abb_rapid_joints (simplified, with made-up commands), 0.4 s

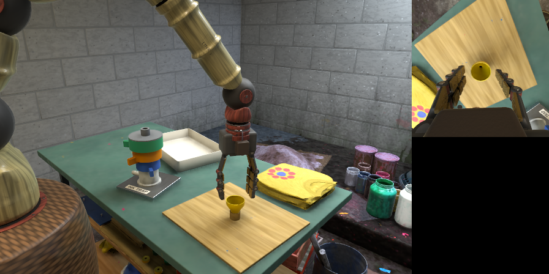R joints 37 19 34 90 0 37 99, 479 -340 98, 0 0 -100, -70 72 0, 72. Torso joints 259. Camera -223 -665 539, 81 48 -34, 51 -86 -1
MoveAbsJ [37.2,19.3,33.8,89.8,0.0,37.1,98.7], v10, fine, tool0;
g_MoveTo 71.8;
Set_torso [259.0];

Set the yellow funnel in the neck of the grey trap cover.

MoveAbsJ [37.1,21.7,35.1,89.0,0.1,34.0,98.8], v100, fine, tool0;
